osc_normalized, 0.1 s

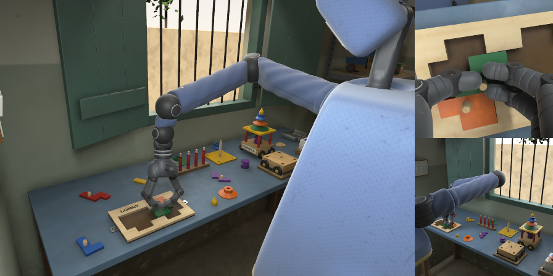R 577 129 27, -23 18 -96, 33 94 9, 2, tips 0 -14 159, 15 8 159, -15 12 160. Camera -105 616 619, 65 -66 -36, -70 -72 5

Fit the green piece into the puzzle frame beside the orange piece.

[0.006, 0.001, -0.016, 0.000, 0.000, 0.000, 1.00, 0.000, 0.000, 0.000, 0.000, 0.000, 0.000, 0.000, 0.000, 0.000]
